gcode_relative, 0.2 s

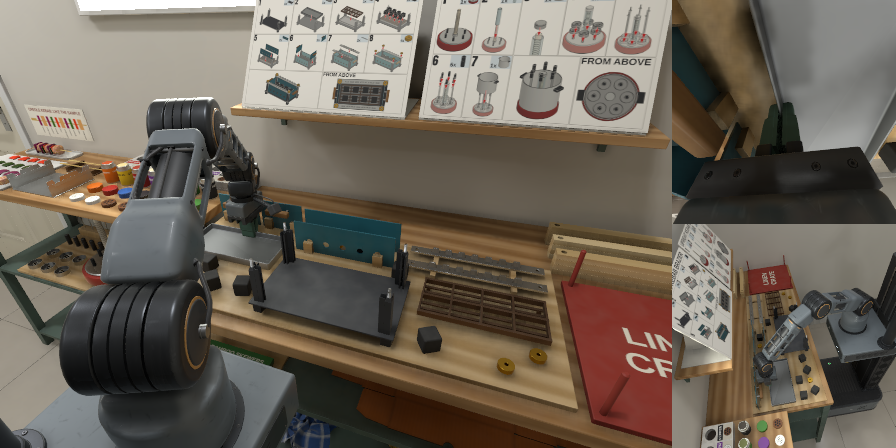R 579 241 30, 0 0 -100, -100 -2 0, 3. Base. Camera -120 -298 560, 79 32 -52, 36 -93 -3

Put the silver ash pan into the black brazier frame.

G91 G1 X-0.2 Y0.0 Z4.8 A0.0 B0.0 C0.0 S0.0
